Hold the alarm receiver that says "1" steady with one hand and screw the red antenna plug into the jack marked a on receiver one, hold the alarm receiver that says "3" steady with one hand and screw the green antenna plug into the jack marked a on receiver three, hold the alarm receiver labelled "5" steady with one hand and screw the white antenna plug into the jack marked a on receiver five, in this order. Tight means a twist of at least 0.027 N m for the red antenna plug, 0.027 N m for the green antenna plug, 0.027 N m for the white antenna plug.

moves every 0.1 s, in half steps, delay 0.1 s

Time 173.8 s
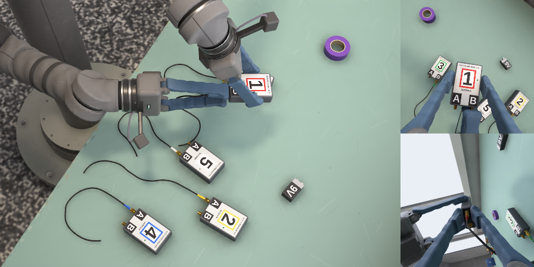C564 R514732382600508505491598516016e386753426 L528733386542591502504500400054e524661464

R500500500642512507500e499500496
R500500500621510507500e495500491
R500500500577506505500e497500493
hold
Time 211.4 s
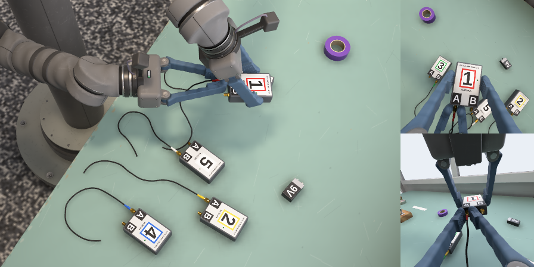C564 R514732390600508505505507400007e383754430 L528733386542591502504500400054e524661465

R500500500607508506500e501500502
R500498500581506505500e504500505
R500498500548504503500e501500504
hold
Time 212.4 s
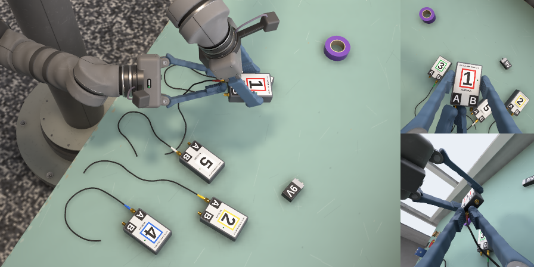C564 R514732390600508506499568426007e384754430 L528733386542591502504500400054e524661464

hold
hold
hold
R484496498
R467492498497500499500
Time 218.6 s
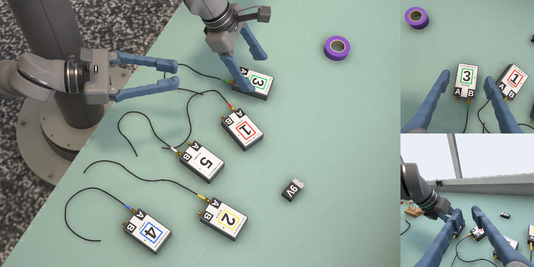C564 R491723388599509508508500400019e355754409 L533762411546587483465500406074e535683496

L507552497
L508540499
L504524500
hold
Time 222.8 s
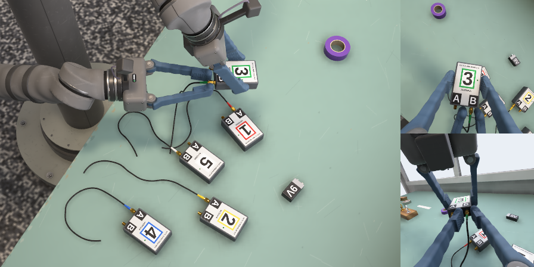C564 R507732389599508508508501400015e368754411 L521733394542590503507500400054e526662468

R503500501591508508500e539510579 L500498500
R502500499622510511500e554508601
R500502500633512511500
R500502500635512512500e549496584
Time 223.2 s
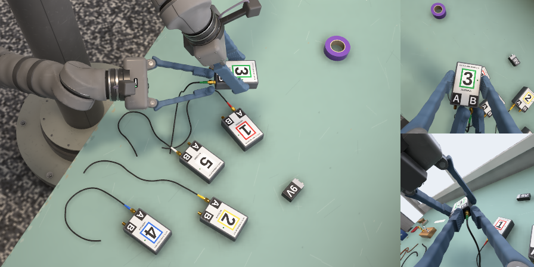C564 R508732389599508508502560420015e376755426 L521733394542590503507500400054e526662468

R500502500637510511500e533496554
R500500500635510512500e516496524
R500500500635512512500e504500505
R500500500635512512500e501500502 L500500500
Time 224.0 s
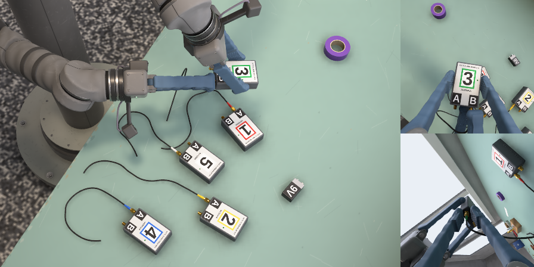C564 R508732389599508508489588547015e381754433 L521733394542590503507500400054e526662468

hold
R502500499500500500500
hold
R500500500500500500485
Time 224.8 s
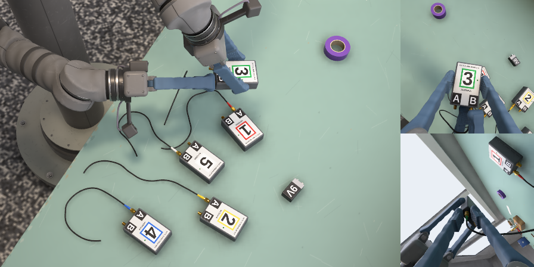C564 R508732389599508508490586550013e381754433 L521733394542590503507500400054e526662468

hold
hold
hold
R500500500482498498500
R501500502438496496500
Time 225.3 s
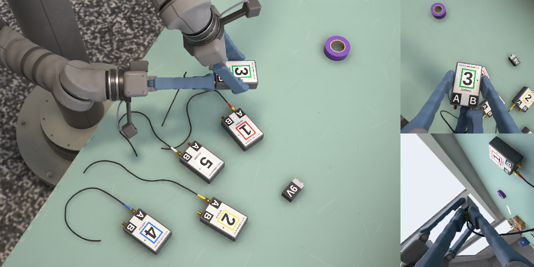C564 R508732389599508507490586549007e381754433 L521733394543590503507500400054e526662468

R500500500396492493500
R500500500370490490500
R498500501363488489500
R498500501361488489500
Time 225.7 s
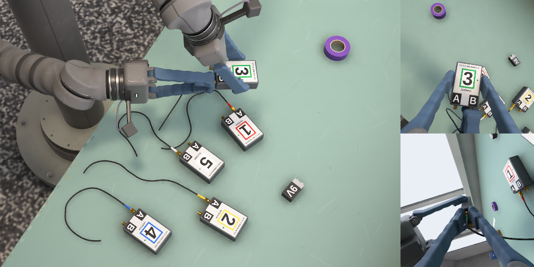C564 R508732389599508507492600501007e375755423 L521733394543590503507500400054e526662468

R498500501361488489500
R498502501361488489500
R498502501361488489500
R498502501361488489500
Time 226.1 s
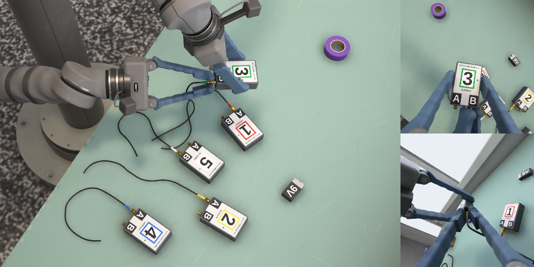C564 R508732389599508507501558419007e364751400 L521733394543590503507500400054e526662468

R498502501361488489500
R498502501361488489500
R498500501361488489500e490466440
R498500501361488489500e494480468 L500498500499498503500
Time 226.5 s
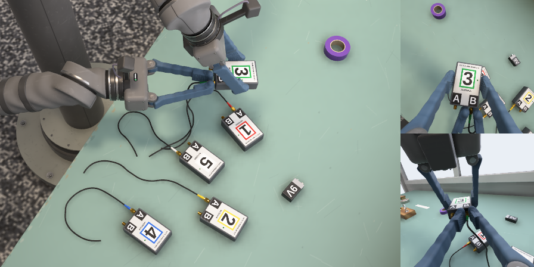C564 R508732389599507507509476403007e361744385 L521733394543590503507501400054e526662468

R500500500363488489500e498494490
R500502500363490489500e499500498
R499502498361490489500e497500499
R497502499361490489500e497498499
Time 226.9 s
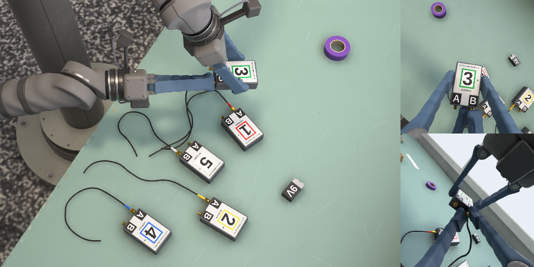C564 R508732389599507508511417445007e361743384 L521733394542591503508500400054e526662468

R497500499361490489500e497500499
R497500499361490489500e499502503 L502498499500500500500
R497500499361490489500e498494490
R497500499361490489500e497486480
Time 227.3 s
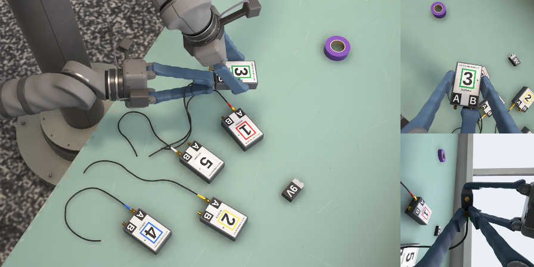C564 R508732389599508508504407537007e361742383 L521733394542591503507500400054e526662468

R497500499376490490500e497480471
R498500501421494494500e498486477
Re498492488
R498500501491500499500
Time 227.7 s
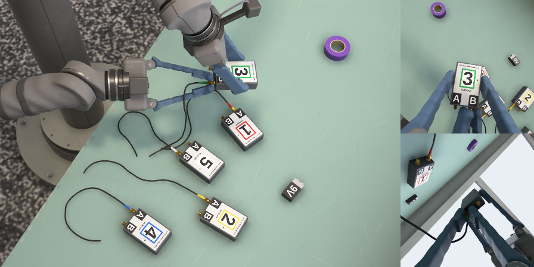C564 R508732389599508508497448586007e360740379 L521733394542591503507500400054e526662468

hold
hold
R498500501500500500510
R498500501500500500509
hold
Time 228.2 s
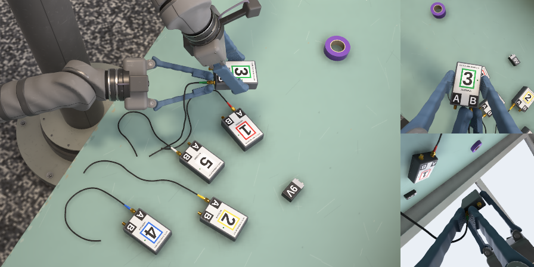C564 R508732389599508508497451587007e360739379 L521733394542591503507500400054e526662468

hold
hold
hold
R502500499520502501500
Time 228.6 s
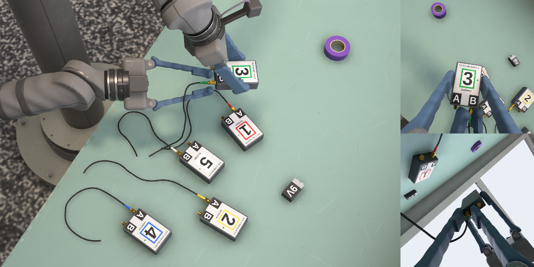C564 R507732389599508508497451587016e360739379 L521733394542591503508500400054e526662468

R502500499562504504500
R504500500602508508500
R504498500627510511500
R503500501635510512500e517550590
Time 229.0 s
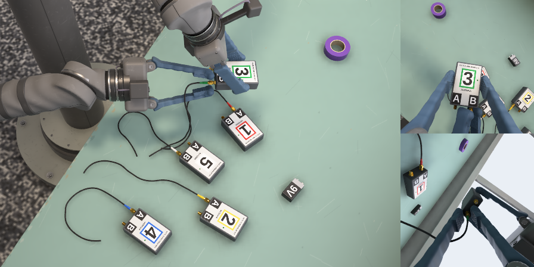C564 R508732389599508508503415552016e361744385 L521733394542591503508500400054e526662468

R500500500637510511500
R498500501637512510500
R500500500635512510500
R500500500635512510500
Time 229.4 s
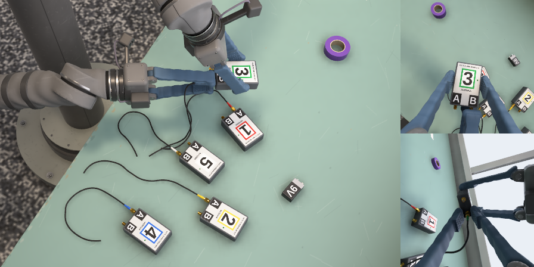C564 R508732389599508508509402481016e364750398 L521733394542591503508500400054e526662468

R499500498635512512500
R500500500635512512500e551516611
R500500500635512512500e557508609
R500502500635512510500e560500606
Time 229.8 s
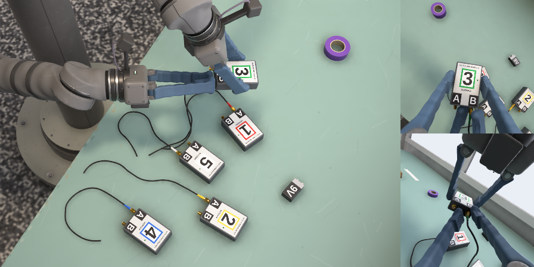C564 R508732389599508508510458410016e374755422 L521733394542591503508500400054e526662468

R500502500635512510500e551496583
R500502500635510512500e531496548
R500500500635510512500e513498517
R500500500635510512500e504500505
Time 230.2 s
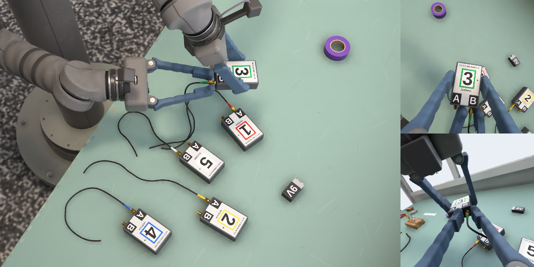C564 R508732389599508508504539408016e381755432 L521733394542591503508500400054e526662468

R500500500635512512500e497500499
R500500500637512511500e500500500
R500500500637512511500e497500499
R500500500619510510500e501500502
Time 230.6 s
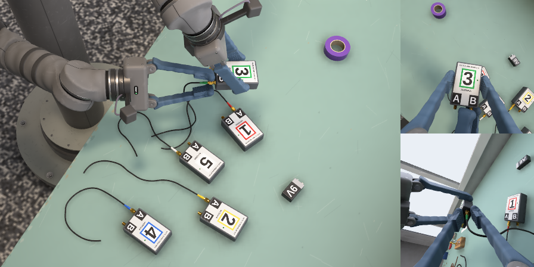C564 R508732389599508508496590457016e381755432 L521733394542591503508500400054e526662468

R500500500578506507500
hold
hold
hold
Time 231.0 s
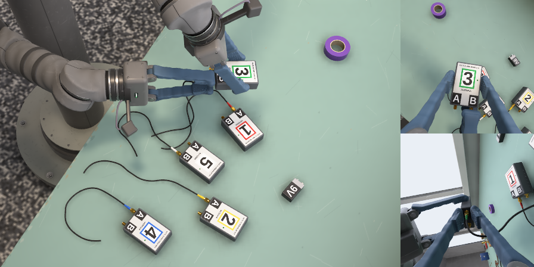C564 R508732389599508508492600500016e381754433 L521733394542591503508500400054e526662468

hold
R500500500500500500484
hold
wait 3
R500500500 L500498500
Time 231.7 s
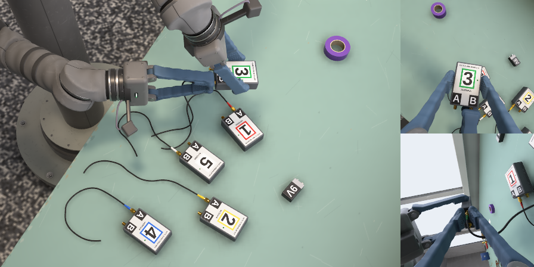C564 R508732389599508508492600500007e381754433 L521733394542591503508500400054e526662468

R500500500482498498500
R500500500440496495500
R500500500398492492500
R499500498372490489500
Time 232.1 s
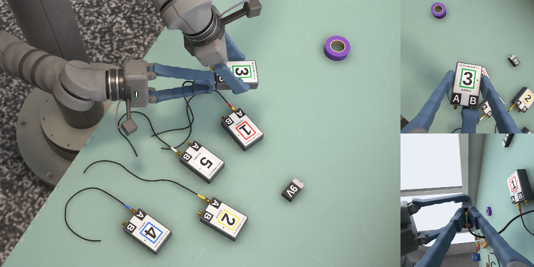C564 R508732389599508508494598480006e379755431 L521733394542591503507500400054e526662468

R500500500365490490500
R500500500365490488500
R498500501365490488500
R498500501363488490500
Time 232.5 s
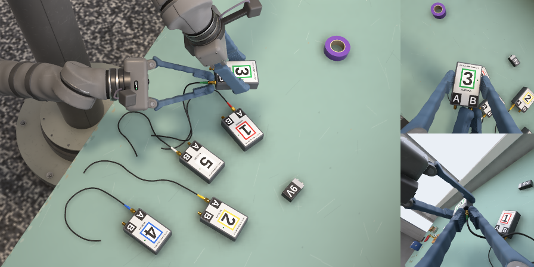C564 R508732389599507507502552415006e370754414 L521733394542591503507500400054e526662468

R498500501363488490500
R500500500363488490500
R500500500365488490500
R498500501365488490500
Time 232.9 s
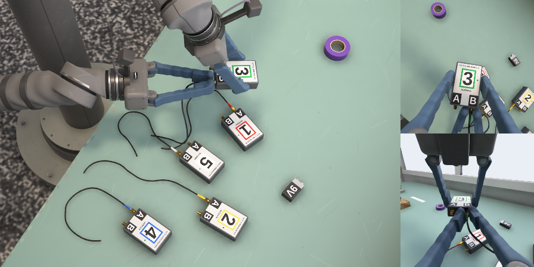C564 R508732389599508507509471405006e363749395 L521733394542591503507500400054e526662468

R498500501365488490500e489466438
R498500501365488490500e493480466
R498500501365490490500e497490486
R498500501365490488500e497496493
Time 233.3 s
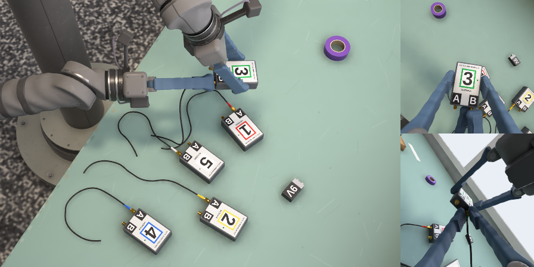C564 R508732389599508508510406467006e361742383 L521733394542591503507500400054e526662468

R498500501363490489500e498496494
R498500501363488489500e499498496
R498500501363490490500e499498496
R498500501365490490500e498488484
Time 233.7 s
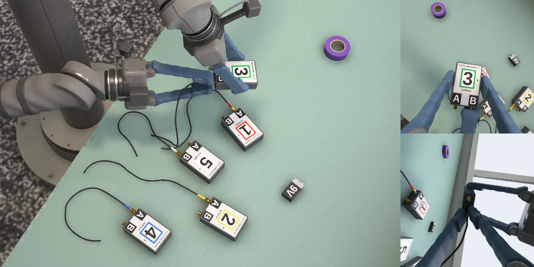C564 R508732389599508508503412548007e360742382 L521733394542591503507500400054e526662468

R498500501381490490500e497480471
R498502501423494495500e497484475
Re498492488
hold
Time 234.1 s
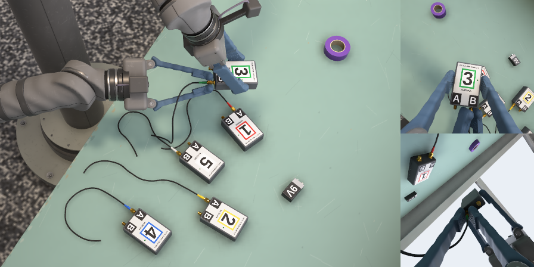C564 R508732389599508508497449586007e360740379 L521733394542591503507500400054e526662468

R498502501500500500500
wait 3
R500502500502500499510
R500502500502500499509
hold
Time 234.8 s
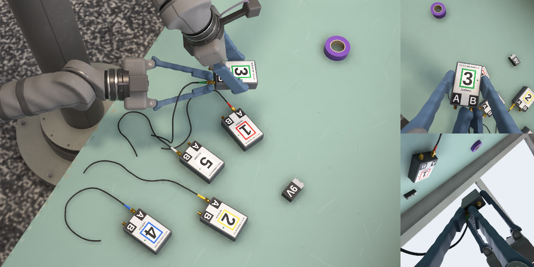C564 R508732389599508508497451587007e360739378 L521733394542591503507500400054e526662468

hold
R499498498518502502500
R502498499562504506500
R504498500607508510500
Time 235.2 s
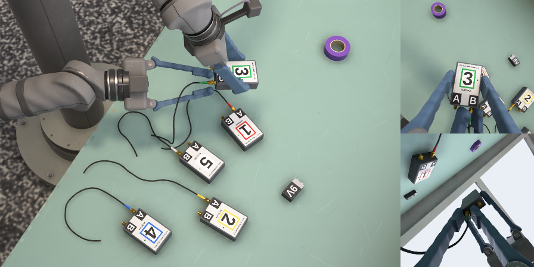C564 R507732389599507508497448585016e360739378 L521733394542591503508500400054e526662468

R504500500633510511500
R502500499642512512500
R500500500642512512500e521552605
R500500500642512512500
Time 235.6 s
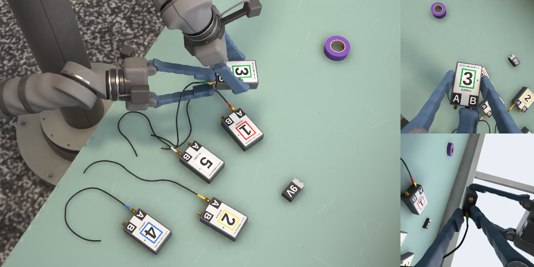C564 R508732389599508508506402520016e363748393 L521733394542591503508500400054e526662468

R500500500641512510500
R499500498641512510500
R500500500640512513500
R500500500640512513500e555516616
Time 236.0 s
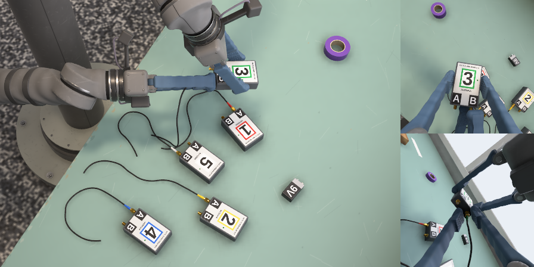C564 R508732389599507508511422438016e370754412 L521733394542591503508500400054e526662468

R500500500640512513500e560508616
R500502500642512512500
R500500500642512512500e547496576
R500500500642512512500e525496542
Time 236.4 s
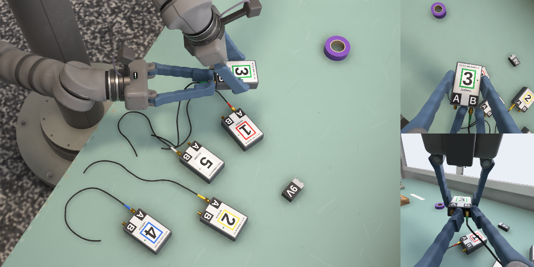C564 R508732389599508508509487401016e377755427 L521733394542591503508500400054e526662468

R500500500640512513500e510498515
R500500500642512512500e502500506
R500500500642512512500e497500499
R500500500642512512500e497500497
